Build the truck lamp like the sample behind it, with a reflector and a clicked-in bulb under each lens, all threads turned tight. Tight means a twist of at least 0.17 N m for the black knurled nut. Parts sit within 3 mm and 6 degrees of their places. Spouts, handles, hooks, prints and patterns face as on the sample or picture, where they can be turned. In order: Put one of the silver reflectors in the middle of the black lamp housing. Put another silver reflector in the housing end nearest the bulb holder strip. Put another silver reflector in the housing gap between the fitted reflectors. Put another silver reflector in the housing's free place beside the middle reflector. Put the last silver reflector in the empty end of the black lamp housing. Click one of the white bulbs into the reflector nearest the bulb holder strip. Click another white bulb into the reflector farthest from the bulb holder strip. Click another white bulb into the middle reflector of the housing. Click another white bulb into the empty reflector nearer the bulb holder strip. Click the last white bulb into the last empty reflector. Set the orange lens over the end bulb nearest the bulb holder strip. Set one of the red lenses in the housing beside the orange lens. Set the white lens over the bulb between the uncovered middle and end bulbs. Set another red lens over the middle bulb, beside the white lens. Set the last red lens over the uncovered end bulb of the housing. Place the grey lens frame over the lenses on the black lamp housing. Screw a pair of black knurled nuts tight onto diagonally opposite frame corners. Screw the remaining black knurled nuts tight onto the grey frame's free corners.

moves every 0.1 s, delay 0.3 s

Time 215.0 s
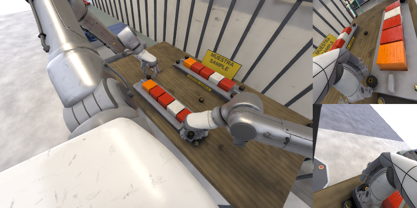C551 R536622306500600500403500524021t516534633i526569635m507572636r489546562e618551239 L489622405500600500403500524022t516467633i526428636m507430635r489457569e427515363 E558552

R504501515t499495501m499488497 L496500483i499510499
R494501513m499488496 L506500485i499508498m500507498
R484500507i498491499 L515500491t500501500i500502499m500509498
R484500498i498493499m500501500 L516500501i500498500m500507498
R489499489i500499500m500505502r500499502 L511499509m500501500r500500501
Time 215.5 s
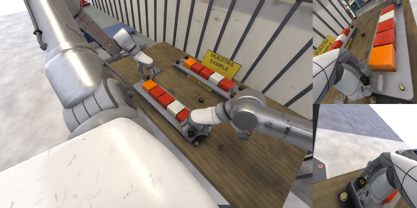C551 R538622312500600500403500524023t515531634i527574636m507566634r489546562e616552242 L488622399500600500403500524023t515468634i525432635m507426636r489457569e426512361 E558552

R494499482t501506499i500501500 L507499514m500498501
R497500481t502511498m500503501e505495494 L504499515t502489499
R506500484t503515497i500501500r500500501e507496491 L493499511t502487498
R515499490t503515497 L483499505t502488498
R515499500t502510498 L482498496
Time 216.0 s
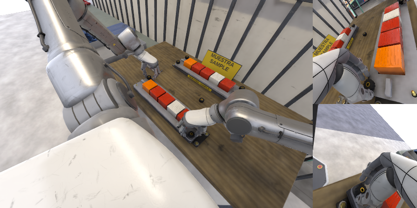C551 R533622308500600500403500524030t514522635i525569635m507569635r489545564e616550242 L492622404500600500403500524029t514476635i525430635m507430635r489457569e427515363 E558552

R510499509t500499501 L489498488t500501500i500502500
R507500514t499495501m500492497 L493500483t499504501i500508499
R504500515t499495501m499489497 L496500483i500510498
R494500512i499494499m499490497 L506500486i500508498m500506498
R484500508i498491498 L515501491t500501500i500502499m500509497
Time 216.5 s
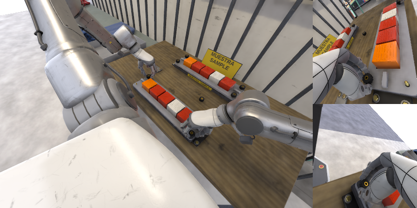C551 R538620309499600500403499524025t516534633i527575636m507576637r489545565e618549240 L487620402501600500403501524025t516466634i526425636m507424637r489457569e426511361 E558552

R484500498i498492498m500501500 L516501500i500498501m500507498
R489500489t500501500i500499500m500503501r500500501 L511499509i500497501m500501500r500500501
R493500482 L507499514m500499501
R497500481t502511499i501502501 L504499515t502490499m500498501
R506501484t503515498 L493499511t502488499
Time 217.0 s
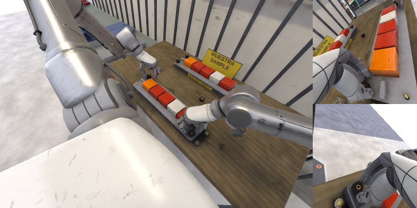C551 R534620311500600500403500524029t514522635i525567634m507568634r489545565e616549244 L492621400500600500403500524030t514477635i526430636m507432634r489457570e427512361 E558552

R515500490t503515498i500501500 L483499506t502488498
R515500500t502510498e504498494 L483499496
R511499509t500499500e497499504 L489499488t500501500
R507500514t499496501m500492498 L493500483t499504501i499508499
R504501515t499495501m500489497 L496501482i499510498
